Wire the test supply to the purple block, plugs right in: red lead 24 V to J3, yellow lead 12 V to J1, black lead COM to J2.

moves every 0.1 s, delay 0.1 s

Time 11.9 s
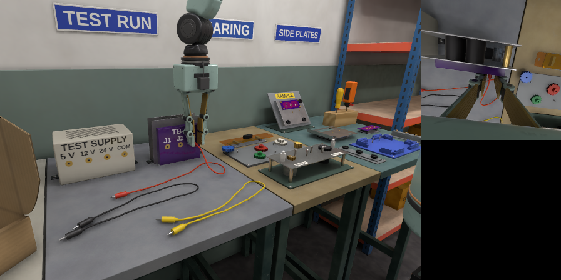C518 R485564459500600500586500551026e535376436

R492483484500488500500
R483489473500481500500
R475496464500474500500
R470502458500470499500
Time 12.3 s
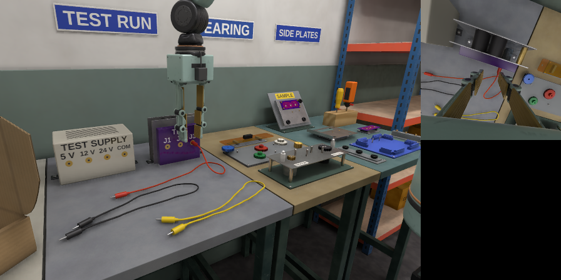C518 R480558450500600500572500569048e536372429

R469501455500468500500
R469500455499468501500
R469500455499468501500
R469500454499468501500
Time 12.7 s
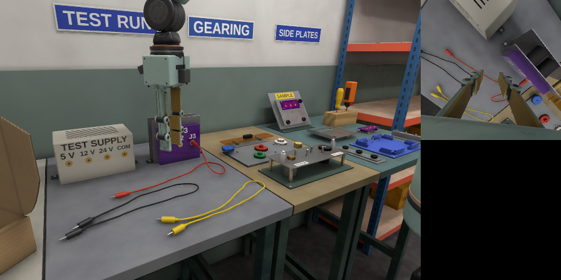C518 R467558434501600501538499592048e529375416

R469501454499468501500
R469501455499468501500
R469503456499468501500
R473512460499470501500
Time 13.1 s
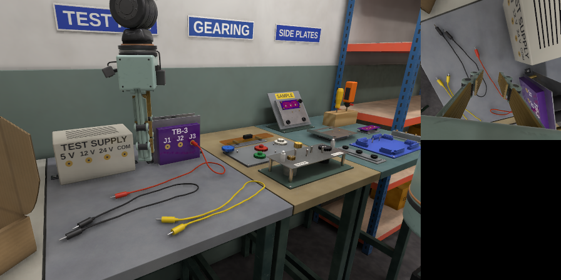C518 R451558413501600501485499599048e523379403

R478522467499474501500
R485524478498481501500
R491519486498487501500
R495512494499493502500
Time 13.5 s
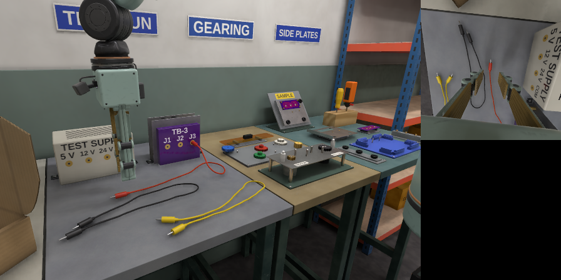C518 R443566400502600501451500587048e515389394

R497507497499497502500
hold
hold
hold
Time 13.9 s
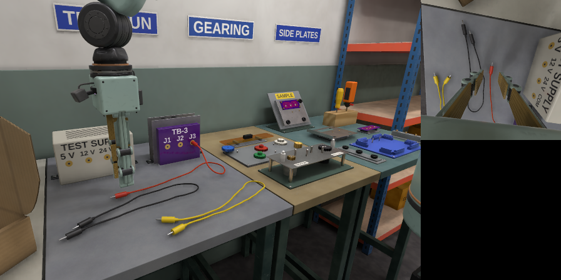C518 R442569399500600500447500585048e514391393

hold
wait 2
R500500501
hold
hold
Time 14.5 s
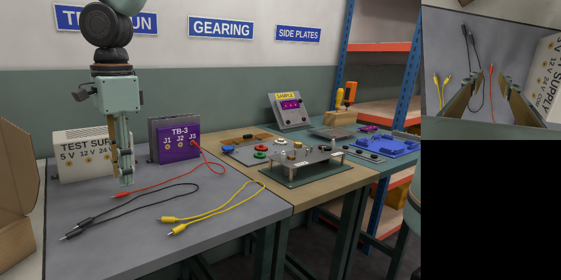C518 R442569399500600500447500585048e514391393

hold
R501508500500500500474
R501517500
R500524500
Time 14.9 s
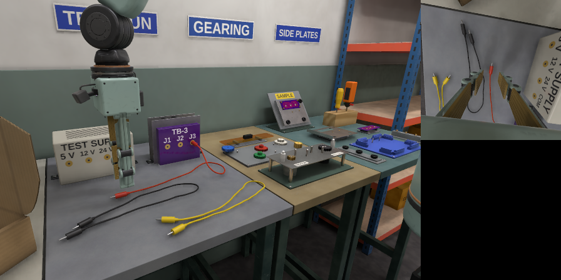C518 R442571400500600500447500585048e513392393

R500524500
R500517500
R500510500
hold
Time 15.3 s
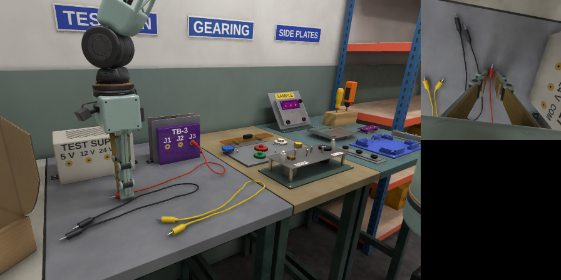C518 R442580400501600500447500585022e510399394

R500501500
hold
R500501499500501500478
hold
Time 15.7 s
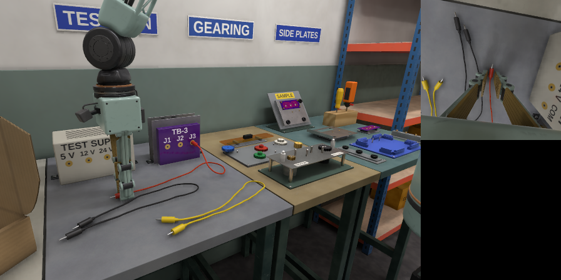C518 R442580400500600500448500585022e510399394

R500501500500500500500
hold
hold
hold
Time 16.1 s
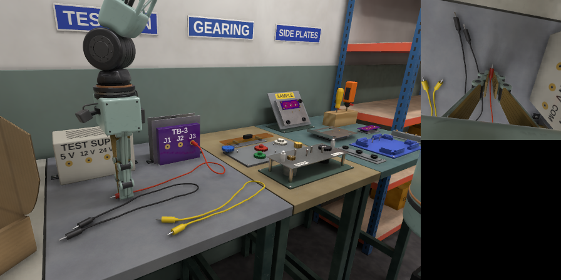C518 R442580399500600500448500585011e510399393

hold
hold
R500497500500504500500
R500493500500510500500
R499486501500517500500
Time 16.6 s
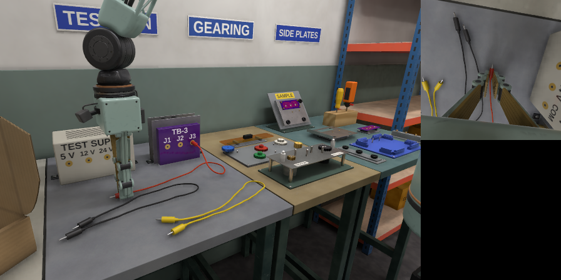C518 R442580399500600500450500587011e510399393

R499482501500524500500
R499479501500528499500
R498477501500530499500
R498476502500531499500
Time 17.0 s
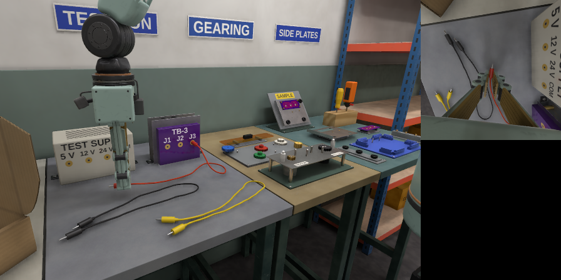C518 R441573400500600500481500598011e512394393

R498477502500531500500
R497479502500531500500
R496481503500530499500
R493488505500530499500
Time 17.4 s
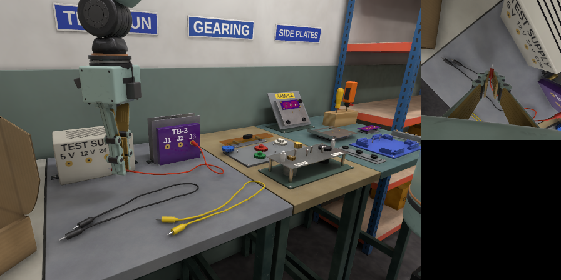C518 R440563401500600500527500596011e516388394

R490495506500531500500
R489504508500529500500
R488511510500526500500
R490514510500522501500
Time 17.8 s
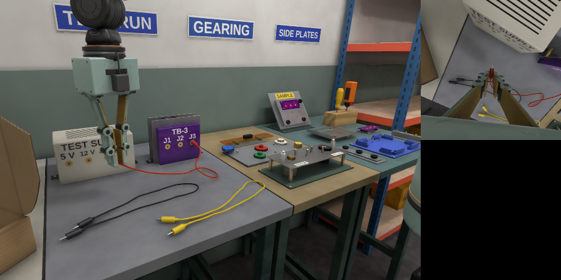C518 R437560403501600500566499575011e516389395

R493513508500517501500
R495508505501512501500
R496507504501508501500
R498504502500504501500
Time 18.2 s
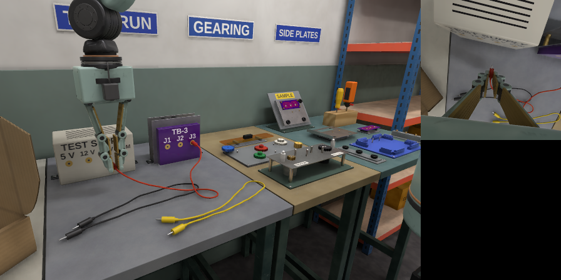C518 R434565407501600500584499554011e513394398

R499502502500502501500
hold
hold
hold
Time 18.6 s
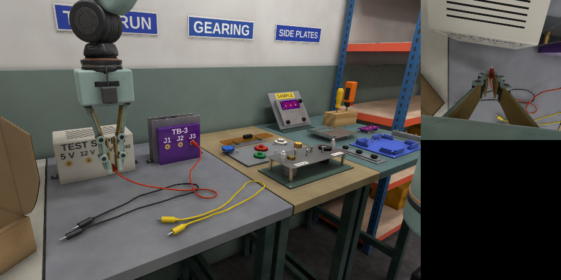C518 R433566408500600500586500551011e512395398

R498500504
R494500509
R490500516
R488500520500501500500
R488500519
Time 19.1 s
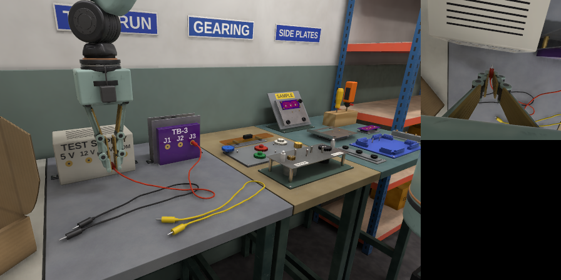C518 R431566410500600500586500551011e512397400

R489501517
R492500514
R493499511
R495500508
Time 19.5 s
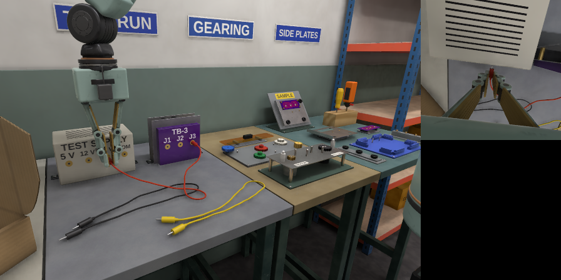C518 R426566419501600500587500550011e510401405

R494500508
R494500511
R494500511500500501500
R494500510
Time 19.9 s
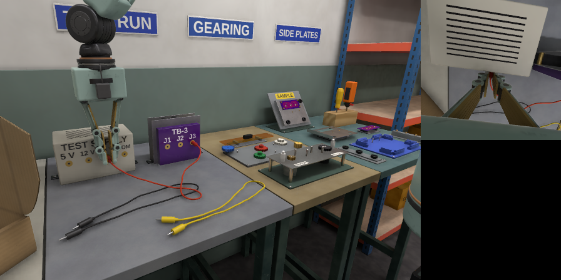C518 R425566422501600500586499550011e510402407

R495500508
R498500505
R500500501
R501500500
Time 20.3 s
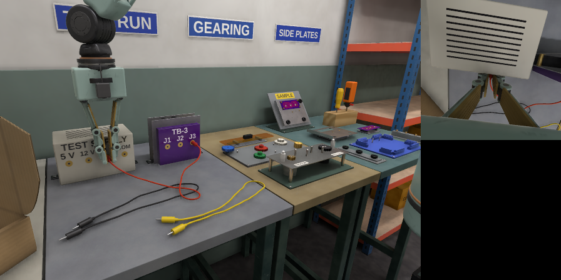C518 R424566423501600499586500550011e510403408

R501500500
hold
hold
R502500500
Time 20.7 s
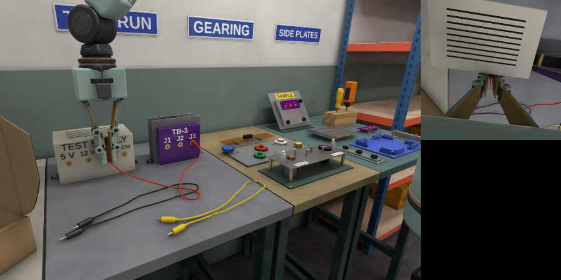C518 R424566423500600500586500550011e510402407

hold
R502500499
hold
hold
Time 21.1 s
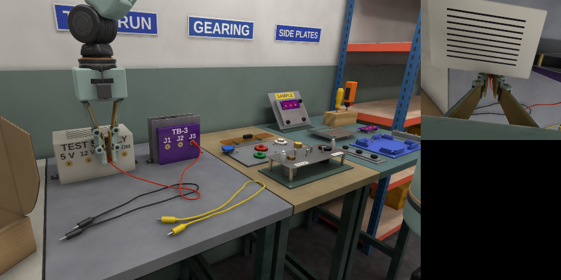C518 R424566423500600500586500550011e510402407

R500500503
R497500507
R494500511
R492500514
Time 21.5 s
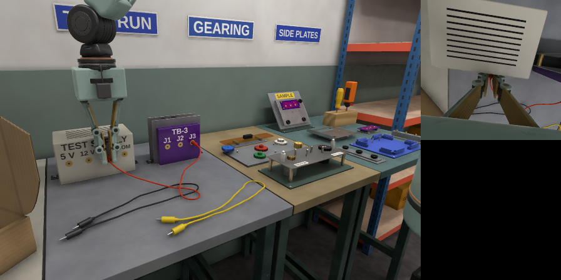C518 R424566423501600499586500550011e510403408

R491500515
R491500514
R494500509
R498499504
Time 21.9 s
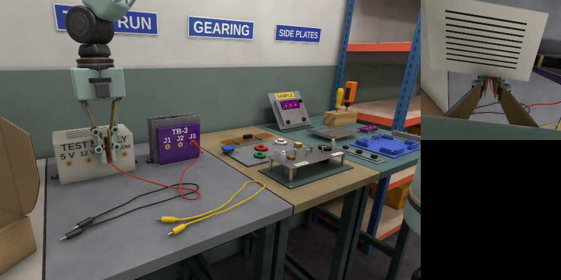C518 R423567424502600497586500550011e509405409

R500499500
R503499498
R503499498
R504498498
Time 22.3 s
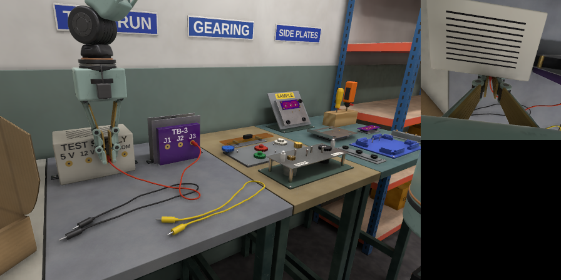C518 R423567424500600499586501551011e510403408

hold
hold
hold
hold
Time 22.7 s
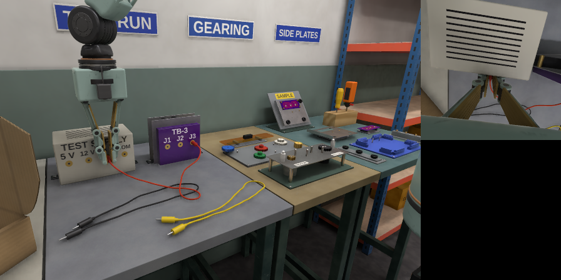C518 R424567423500600500586500551011e510402408

R501499500
R500500501500501500510
R500500501500500500508
hold
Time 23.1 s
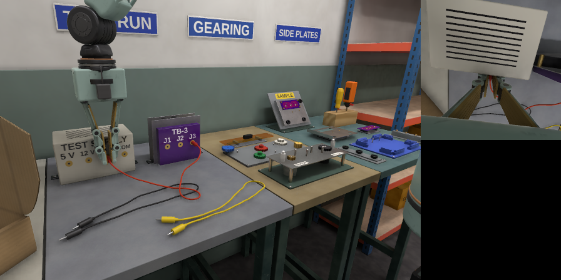C518 R424567423500600500586500550012e510403408

hold
R501500498
R507499490
R512499482
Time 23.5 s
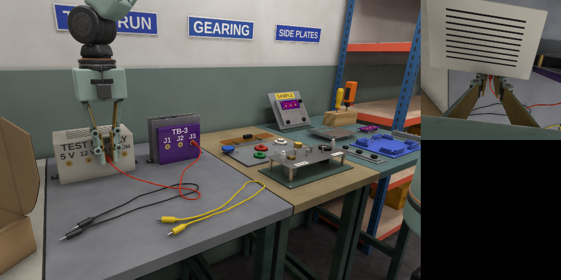C518 R424567423500600500586500551019e510403407

R510499485
R504499494
hold
R500499500500500499490
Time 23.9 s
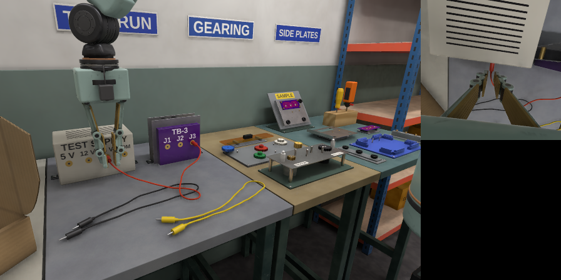C518 R427566418500600500586500551019e511399404

hold
hold
hold
hold
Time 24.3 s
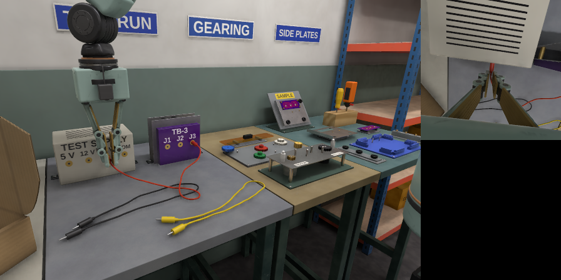C518 R427566418500600500586500551008e511400404

hold
R500500501
R499500502
R497500504
R496500507
R494500510
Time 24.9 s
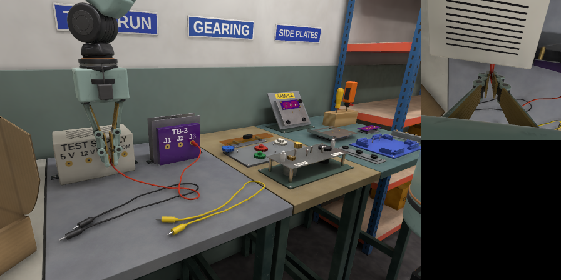C518 R427566418500600500586500551008e511400404

R493500511
R491501514
R491501514
R490501514
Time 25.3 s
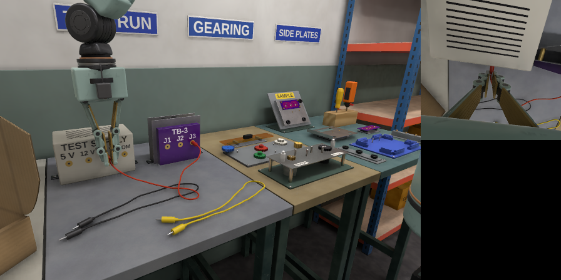C518 R426566419502600498586499551008e510402406

R493501510
R495501506
R497501504
R499501504
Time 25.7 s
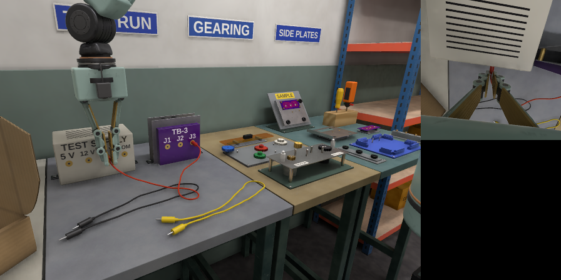C518 R426566419502600498586499551008e510402406

R499501504
hold
hold
R499501505501501501515
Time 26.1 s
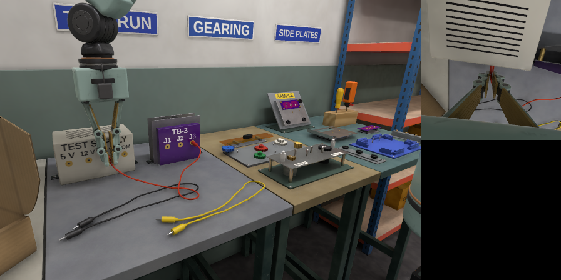C518 R427566419501600499586500551008e510400405

hold
hold
hold
hold
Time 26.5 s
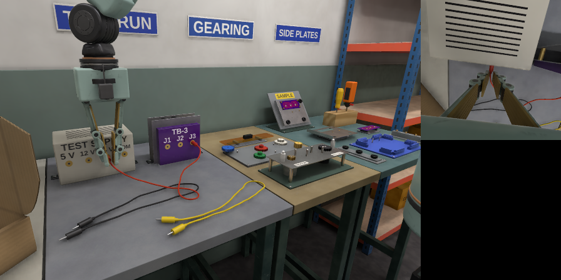C518 R427566419500600499587501550019e511400405

hold
R497497503501500500500
R498490502501499500500
R501484498501497501525
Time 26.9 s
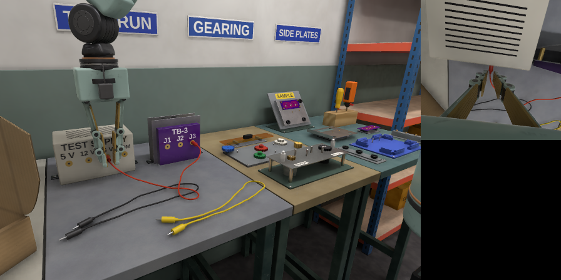C518 R427566419501600499586500550022e511400405

R507478493501494501500
R518484483501490501500
R527492475501485500500
R535498470500481499500
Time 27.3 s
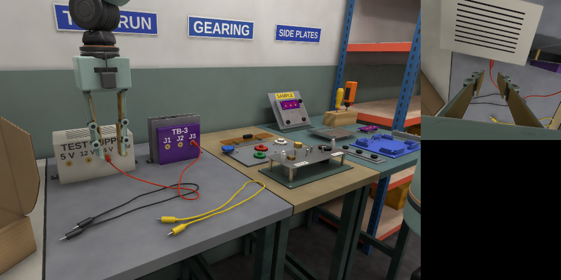C518 R430559416500600500582501558048e514392403

R537500468500480499500
R539500466500479499500
R539499465500479499500
R539500466500479498500
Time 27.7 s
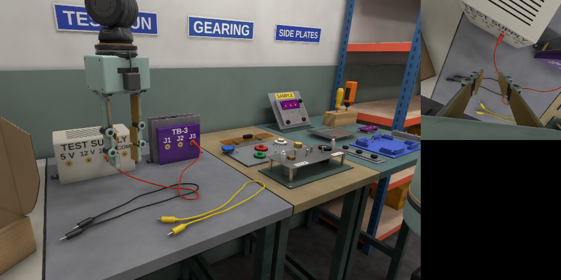C518 R445558402498600501561500579048e520382394

R539500467499479498500
R539501466499479498500
R539504467499479498500
R535510469500480498500
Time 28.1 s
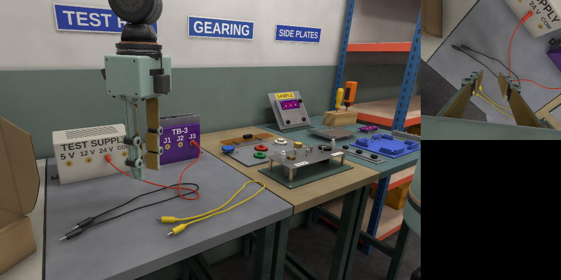C518 R461558386498600501534500594048e525374384

R530517474500482498500
R522521481499486498500
R514520488499491498500
R508513494499495498500
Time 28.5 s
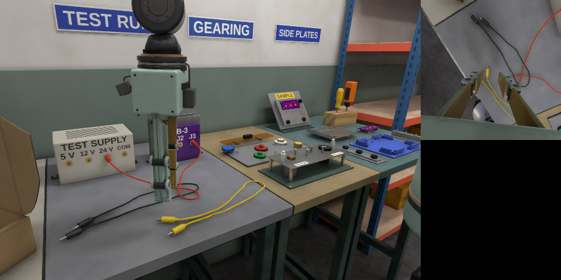C518 R474565375499600501507499600048e525374376

R504507496499497499500
R502504498
hold
hold
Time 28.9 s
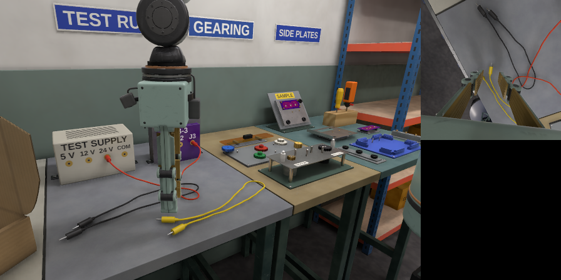C518 R476569373500600500502500600048e523376374

hold
hold
R500508500500500500471
R500516500500499500500
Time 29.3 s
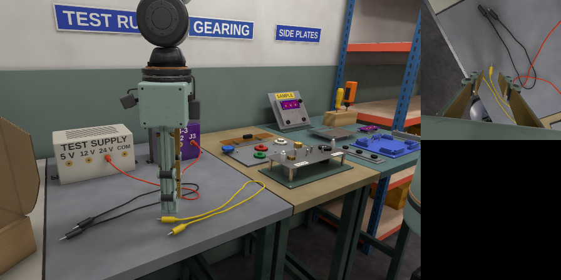C518 R476569372500600500502500600048e523376375

R499523500
R499523500
R500518500
R500510500
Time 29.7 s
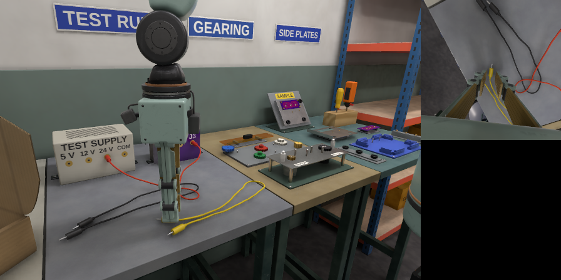C518 R476577372500600500501500600021e519383374

hold
R500501500
hold
R500500500500500500481
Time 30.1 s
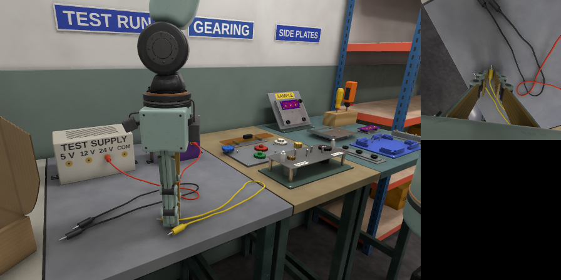C518 R476580372500600500501500600019e517385374

hold
hold
hold
hold
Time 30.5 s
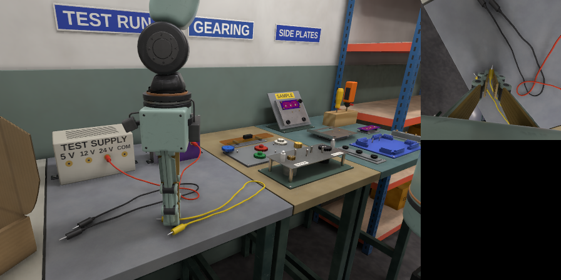C518 R476580373500600500501500600011e517385374

hold
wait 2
R500493501500502500500
R500485503500505500500
R500472508500510500500
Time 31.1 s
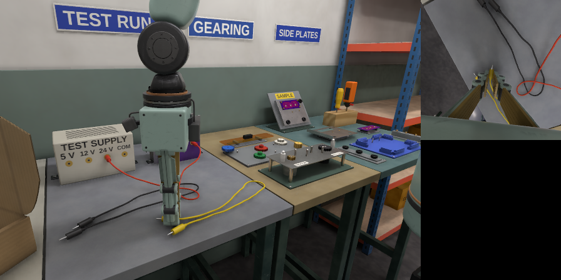C518 R476579373500600500502500600011e518384374

R499463513500514499500
R499459521500517499500
R498465529500520499500
R498478540500522499500
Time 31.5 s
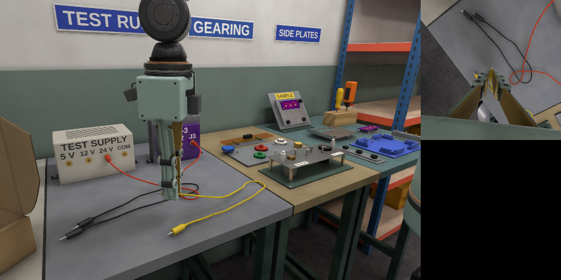C518 R476565378499600500521500598011e526373379

R497490548500523499500
R497497552501523500500
R498500552501523500500
R498501552502522500500
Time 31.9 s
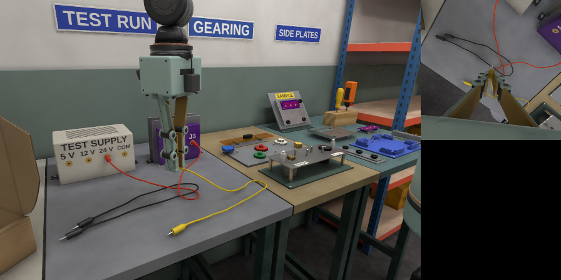C518 R475559394500600499549501587011e529369393

R497502552502521500500
R496506548501520500500
R496510542501517500500
R496514533502513500500
